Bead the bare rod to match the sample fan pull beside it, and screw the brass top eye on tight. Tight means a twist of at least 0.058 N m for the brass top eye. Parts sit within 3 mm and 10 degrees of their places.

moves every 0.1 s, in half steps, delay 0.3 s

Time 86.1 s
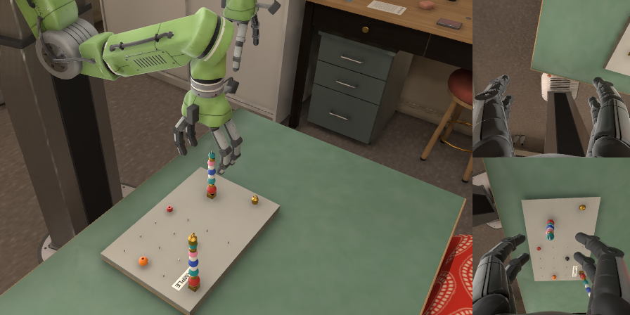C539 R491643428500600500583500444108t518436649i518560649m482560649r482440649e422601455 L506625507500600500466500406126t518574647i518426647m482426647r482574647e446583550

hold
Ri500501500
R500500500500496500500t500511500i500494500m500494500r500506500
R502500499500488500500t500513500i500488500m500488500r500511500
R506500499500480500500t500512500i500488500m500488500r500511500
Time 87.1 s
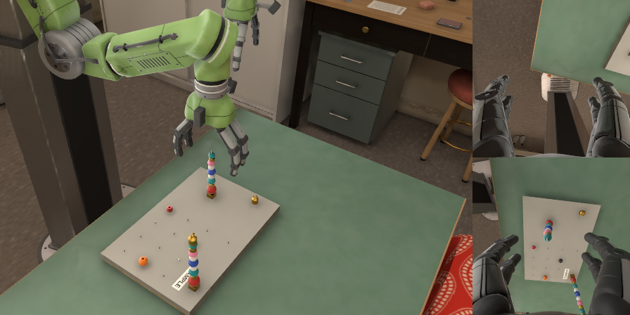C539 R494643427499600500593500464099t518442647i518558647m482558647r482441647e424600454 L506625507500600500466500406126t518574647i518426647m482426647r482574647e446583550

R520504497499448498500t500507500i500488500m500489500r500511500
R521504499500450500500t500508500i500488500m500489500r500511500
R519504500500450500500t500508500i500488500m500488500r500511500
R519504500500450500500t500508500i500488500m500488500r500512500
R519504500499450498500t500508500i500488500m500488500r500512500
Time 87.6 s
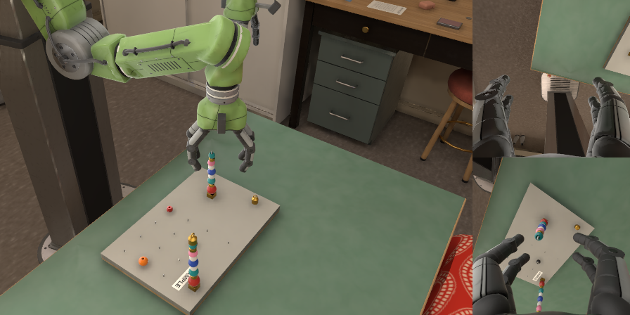C539 R500645426500600500599500510072t518452647i518540647m482542647r482457647e429599452 L506625507500600500466500406126t518574647i518426647m482426647r482574647e446583550

R520506502499450498500t500510500i500488500m500488500r500512500
R518508503500450500500t500512500i500494500m500488500r500513500
R518506503500450500500t500512500i500495500m500494500r500506500
R518504503500450500500t500512500i500496500m500495500r500506500
R517506504500450500500t500503500i500498500m500497499r500503499
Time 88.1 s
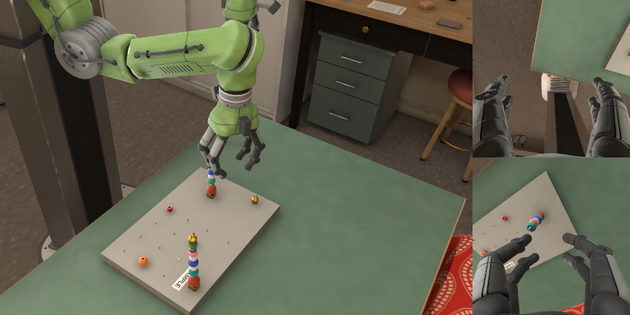C539 R505647426500600500584500555042t518466647i518523647m482524647r482474647e433598451 L506625507500600500466500406126t518574647i518426647m482426647r482574647e446583550

R518506506501450497500t500503499i500492498m500491498r500510498
R516508507501448497500t500503500i500499500m500499500r500502500
R515508505500448500500t500505500
R515506505500448500500
R516508507500442500500t500502499i500498499m500498499r500502499
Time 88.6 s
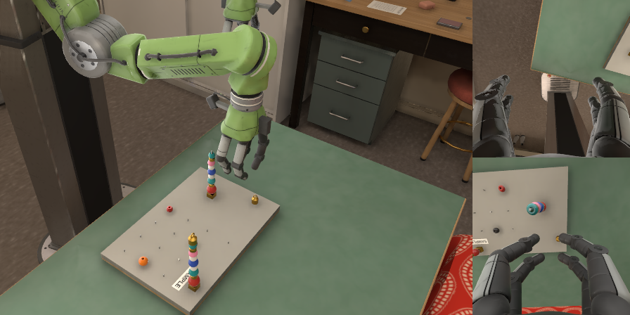C539 R510649427500600500549500587026t518476646i518517646m482516646r482483646e437597450 L506625507500600500466500406126t518574647i518426647m482426647r482574647e446583550

R519514507499430498500t500502500i500501500m500501500r500499500
R520516509499422498500t500501500
R518516510500418500500
R515518509500418500500
R514522508502418499500
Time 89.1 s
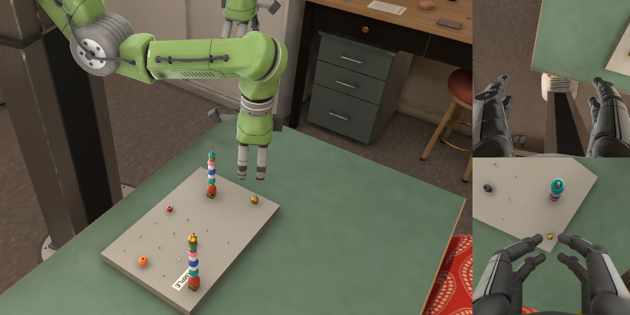C539 R515653429500600500491500600023t518480646i518519646m482518646r482482647e441595450 L506625507500600500466500406126t518574647i518426647m482426647r482574647e446583550

R511524507501424497500
R509526506499434498500
R507528503499450498500
R504526502500468500500
R501520502500482500500
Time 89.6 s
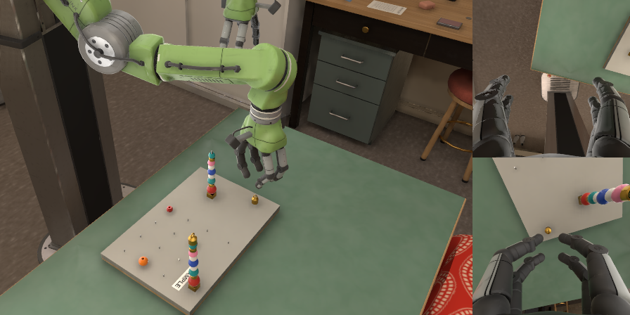C539 R519659431500600500427500569023t518480646i518520646m482519647r482481647e445594450 L506625507500600500466500406126t518574647i518426647m482426647r482574647e446583550

R500510500
R497504499499498498500
hold
hold
hold
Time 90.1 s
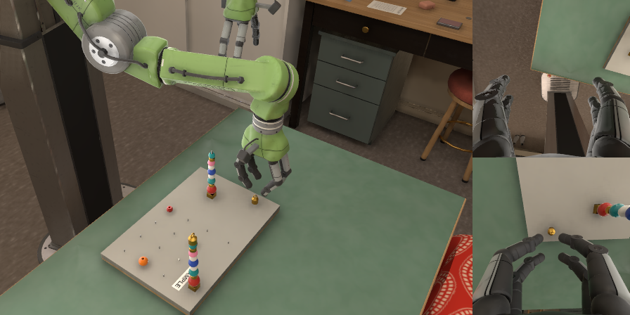C539 R520664431500600500417500556023t518480646i518520646m482519647r482481647e446594450 L506625507500600500466500406126t518574647i518426647m482426647r482574647e446583550

R497512502
R497526502
R497532499
R497530499t500502500i500498500m500498500r500502500
R498522501t500503500i500496499m500495499r500505499
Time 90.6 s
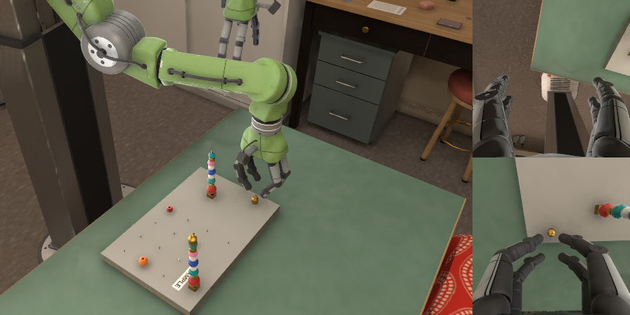C539 R520667431500600500417500556023t518480646i518520646m482519647r482481647e446594450 L506625507500600500466500406126t518574647i518426647m482426647r482574647e446583550

R498510501t500502500i500498500m500498500r500502500
Rt500502499i500496499m500496499r500504499
Rt500499500i500500501m500501500r500499500
hold
Rt500501501i500499501m500498501r500502501
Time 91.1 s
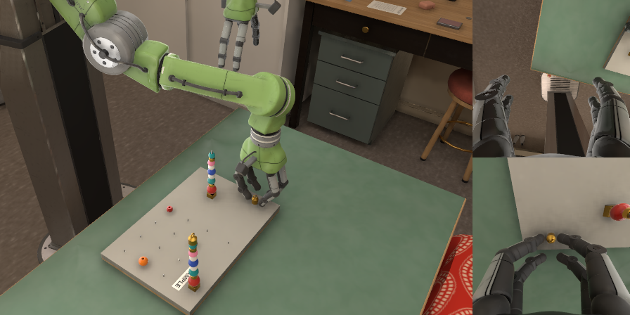C539 R520672431500600500417500556018t518483646i518517646m482516646r482484646e446594450 L506625507500600500466500406126t518574647i518426647m482426647r482574647e446583550

Rt500504500i500495500m500496500r500504500
Ri500494500r500505500
Rt500505500i500494500m500495500r500505500
Rt500501500i500497499m500498500r500502500
Rt500504498i500493496m500494497r500506497
Rt500508496i500488494m500490495r500510495
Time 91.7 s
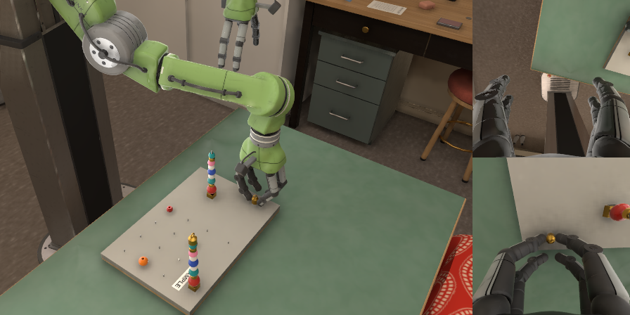C539 R520672431500600500417500556012t518485647i518514647m482513646r482488647e446594450 L506625507500600500466500406126t518574647i518426647m482426647r482574647e446583550

hold
Rt500509497i500489496
Rt500507498i500491497m500496499r500504499
Rt500504498i500494498m500500501r500500501
Rt500503499i500495499m500501501r500499501
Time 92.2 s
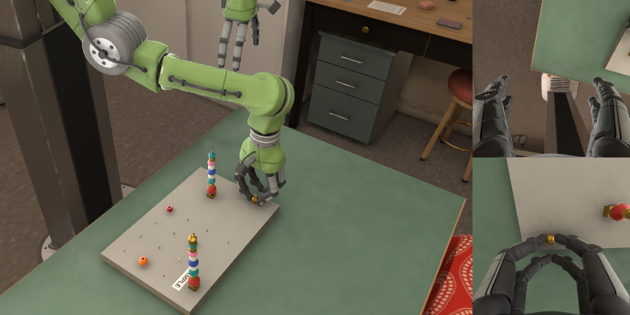C539 R520672431500600500417500556010t518486646i518512646m482506644r482494644e446594450 L506625507500600500466500406126t518574647i518426647m482426647r482574647e446583550

hold
hold
R498492501i500494498
R498484501500498500500
R492468503500490500500
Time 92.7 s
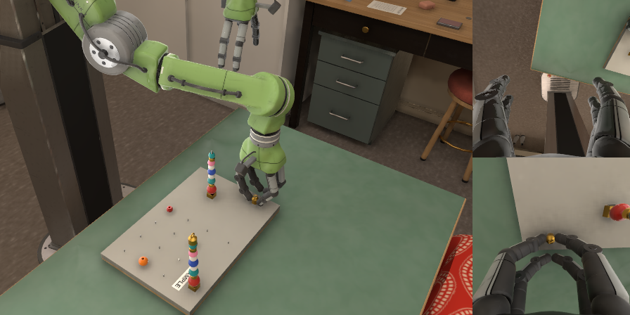C539 R520672431500600500417500556011t518486647i518513647m482508645r482493645e446594450 L506625507500600500466500406126t518574647i518426647m482426647r482574647e446583550

R486454504500478500500
R474438507500458500500t500504498r500501499
R460428508500440500500t500505498i500493497m500498499r500502499
R454424510501428502500t500506498i500491497m500497499r500503499
R451426509501424502500t500507498i500490496m500496498r500504498
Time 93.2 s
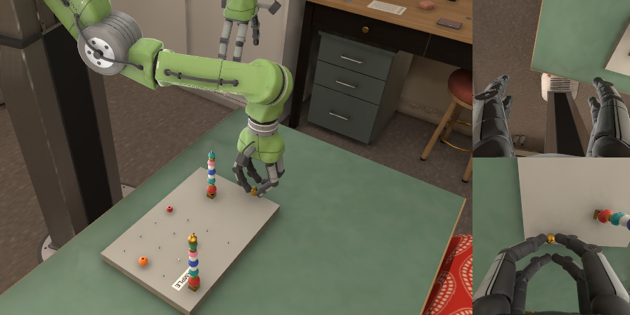C539 R517662431501600500409501541011t518486646i518513647m482508645r482493645e442595451 L506625507500600500467500406126t518574647i518426647m482426647r482574647e446583550

R450428507501422502500i500489496m500495498r500505498
R451430505499420503500t500508497i500488495m500494497r500506497
R452432502499420503500
R452436502499422503500
R452440502499422503500
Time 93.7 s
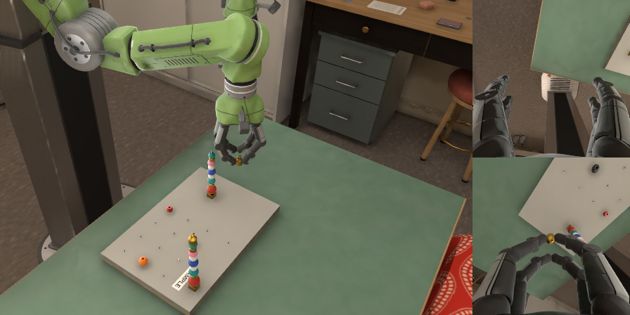C539 R504642433501600500404501473010t518486647i518512647m482507644r482494644e431594453 L506625507500600500467500406126t518574647i518426647m482426647r482574647e446583550

R455446500501422502500
R461458498501430502500
R467474497499442503500
R476494499499460503500
R486508500501476502500
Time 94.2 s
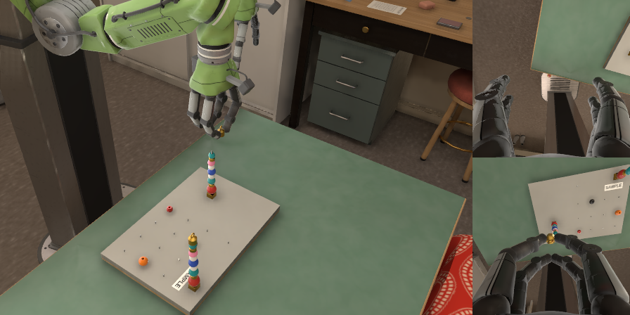C539 R493627433501600500444501417010t518486646i518512647m482506644r482494644e422587455 L506625507500600500467500406126t518574647i518426647m482426647r482574647e446583550

R493508500501488502500t500507497i500490496m500497499r500503499
R496504500t500504498i500494497m500500501r500500501
Rt500503499i500495498m500501501r500499501
hold
R498500501
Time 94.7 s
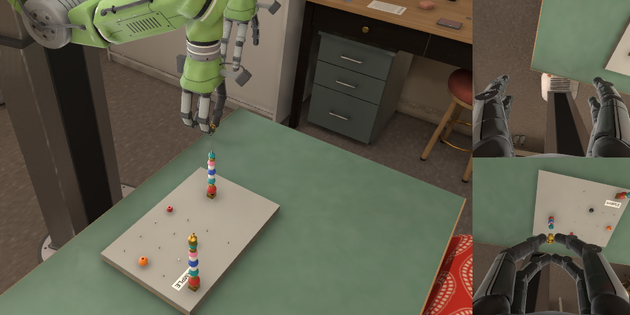C539 R489628433500600501463500407010t518486646i518512647m482507645r482494645e419585456 L506625507500600500466500406126t518574647i518426647m482426647r482574647e447583550

hold
hold
Re494490501
hold
hold
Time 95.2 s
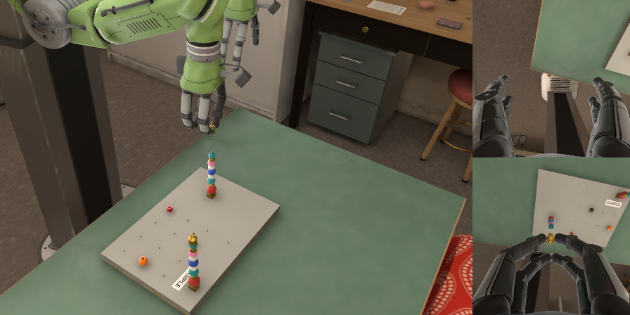C539 R489628433499600500463500407011t518486647i518513647m482508645r482493645e419586456 L506625507500600500466500406126t518574647i518426647m482426647r482574647e446583550

R499520498
R499542498
R499550498
R500542500499500498500t500505498i500494498m500499499r500501499
R498530501t500506497i500493497m500497498r500503498
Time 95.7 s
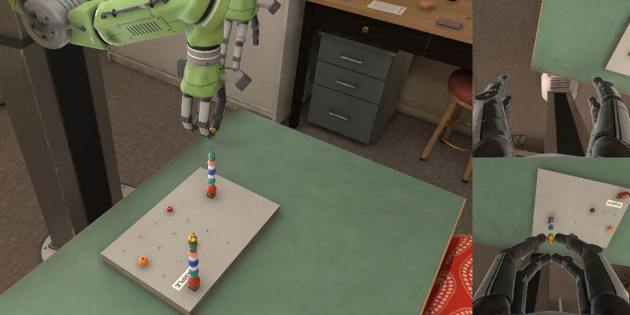C539 R489633433499600501463500407011t518486647i518513647m482508645r482493645e419587456 L506625507500600500466500406126t518574647i518426647m482426647r482574647e446583550

R497516502t500507497i500491497m500496498r500504498
R497508502t500504499i500495499m500501500r500499500
R498506501i500495498m500501500r500499500
R500506500
Ri500494498
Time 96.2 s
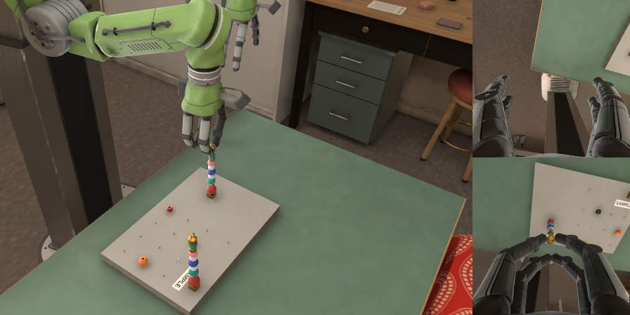C539 R489640433500600500463500407011t518486646i518513647m482507644r482493644e417590457 L506625507500600500466500406126t518574647i518426647m482426647r482574647e446583550

hold
Rt500504498m500499500r500501500
Rt500505498i500493497m500498499r500502499
Rt500506498i500491497m500497499r500503499
R498500501500506500500t500503499i500494498m500500501r500500501
R501500506500544500500
R505500511500588500500
R507500512500608500500t500504498m500499499r500501499
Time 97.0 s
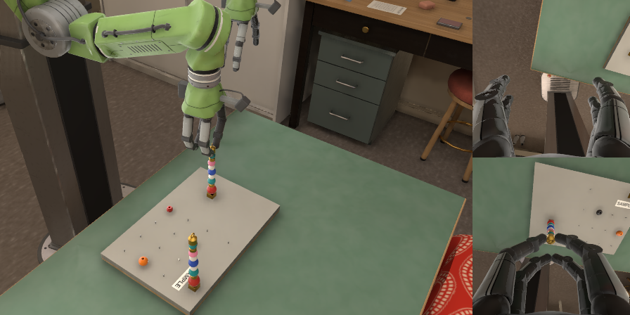C539 R490641433500600500463500407011t518486646i518513647m482507644r482493644e418590457 L506625507500600500466500406126t518574647i518426647m482426647r482574647e447583550

R511500510500612500500t500505498i500493497m500498498r500502498
R511500507500610500500t500506498i500492497m500497498r500503498
R512500504500610500500t500507498i500491497m500496498r500504498
R513500502500612500500t500507497i500490496m500495498r500505498
R513500499500612500500t500508497i500488496m500494498r500506498
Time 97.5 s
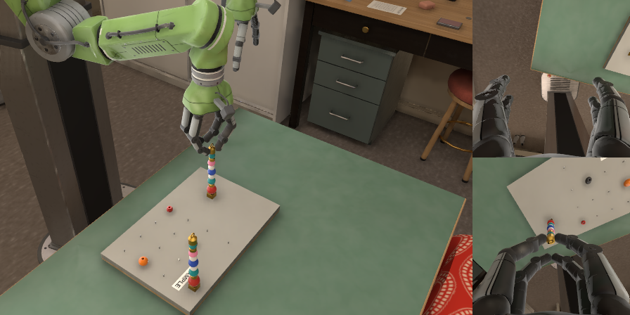C539 R492641435500600500406500466011t518486646i518513646m482507644r482493644e420594456 L506625507500600500466500406126t518574647i518426647m482426647r482574647e446583550

R514500496500610500500
R512500493500610500500
R508500490500612500500
R506498487500612500500
R503498486500610500500
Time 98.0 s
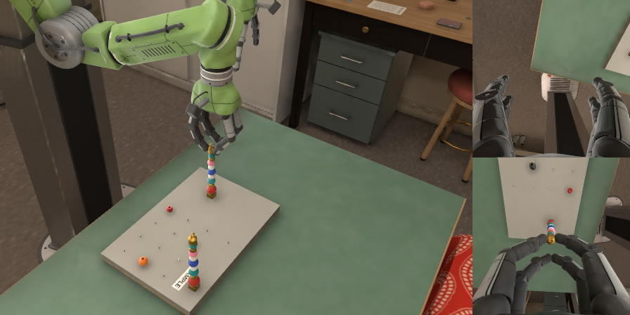C539 R496641435500600500422500563010t518487646i518513647m482506644r482494644e424596455 L506625507500600500466500406126t518574647i518426647m482426647r482574647e446583550

R502500485499610498500
R498500485499612498500
R493500485500612500500
R492500486500610500500
R490500487500610500500
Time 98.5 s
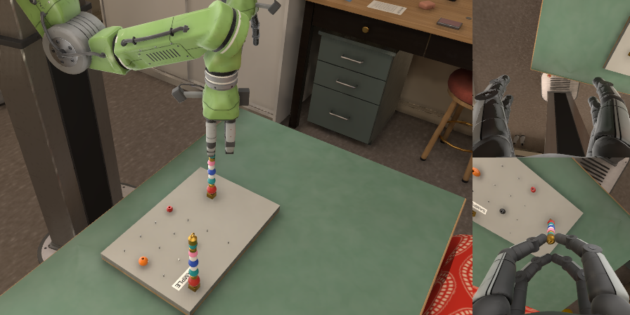C539 R498641431500600500515500599010t518487646i518512647m482506644r482494644e426598454 L506625507500600500466500406126t518574647i518426647m482426647r482574647e446583550

R488500491500610500500
R484500493500612500500
R483498496500612500500
R483500499500612500500
R483500503500610500500
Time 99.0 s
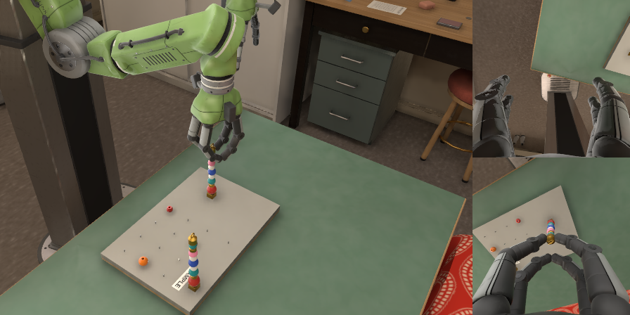C539 R495641428500600500592500538010t518487646i518512647m482506644r482494644e425600453 L506625507500600500466500406126t518574647i518426647m482426647r482574647e446583550

R484500505500608500500t500506498i500491497m500496498r500504498
R488500507498596501500t500502499i500497499m500499499r500501499
R490498506498576501500t500499500i500501500m500501500r500499500
R493500504500544500500t500499500i500501500m500501500r500499500
R497500502t500498500i500502500m500502500r500498500
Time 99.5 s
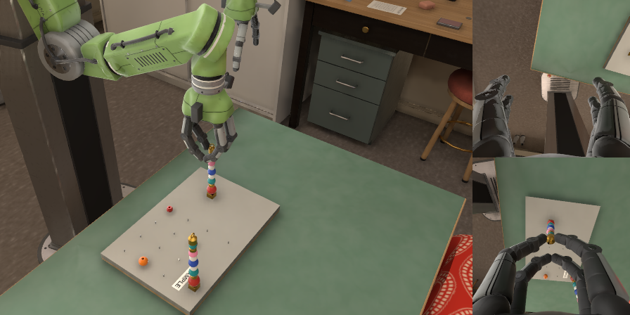C539 R491641428500600500581500441010t518486646i518513647m482506644r482494644e422602454 L506625507500600500466500406126t518574647i518426647m482426647r482574647e446583550

Rt500498500i500502500m500503500r500497500
Rt500495500i500505500m500507501r500493501
Rt500496500m500508502r500492502
Rt500498500m500507502r500492502
Rt500501500m500505501
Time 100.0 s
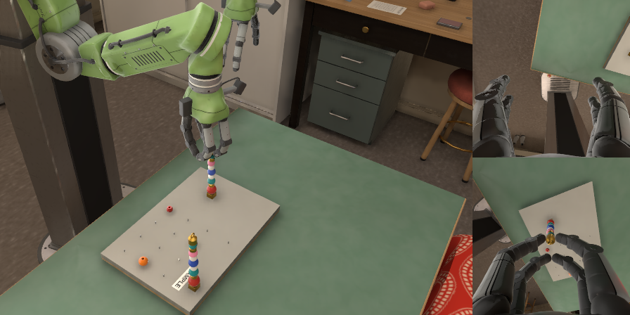C539 R490641428500600500562500422016t518483647i518515647m482509644r482491644e422602455 L506625507500600500466500406126t518574647i518426647m482426647r482574647e446583550

Rt500501500
R500498500500492500500m500502500r500498500
R505500497500452500500
R509500492500410500500
R512498493500390500500
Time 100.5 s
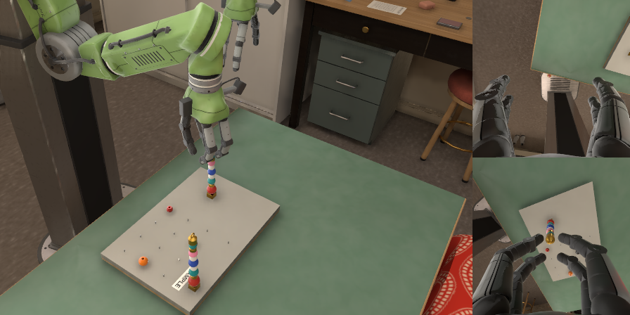C539 R490641428500600500563500422022t518481646i518519647m482518646r482483647e422602455 L506625507500600500466500406126t518574647i518426647m482426647r482574647e446583550

R514500496500386500500
R514500500500386500500
R514498503500386500500
R513498506499386498500
R514500510502386499500
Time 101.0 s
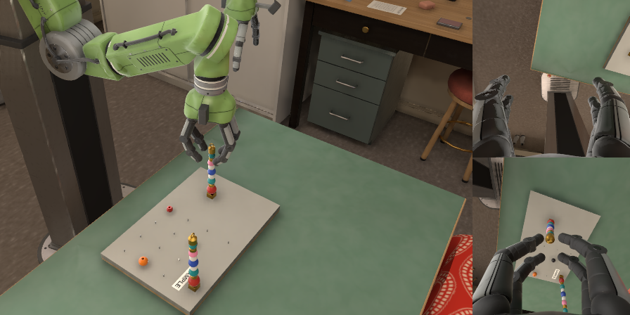C539 R494641427499600500600501498022t518481647i518519647m482518646r482481646e425600453 L506625507500600500466500406126t518574647i518426647m482426647r482574647e446583550

R510500513500386500500
R507500515500386500500
R503500517500386500500
R502498518500386500500
R497498518502386499500
